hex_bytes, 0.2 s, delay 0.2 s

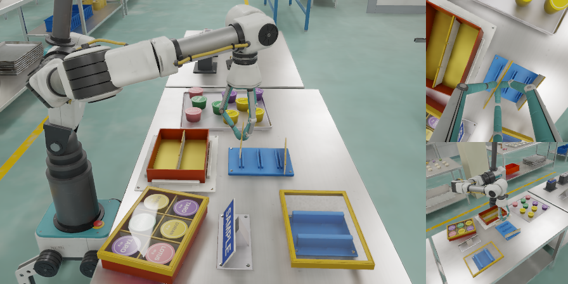R 74 514 922, 0 100 0, 99 0 -13, 0, tips 0 -5 199, 4 4 198, -3 4 198. Base. Camera 598, 0 50 87, 100 1 0

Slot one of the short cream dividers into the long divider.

7AB75D7DA7FD8019C2B22800800800800800800800800800800800800
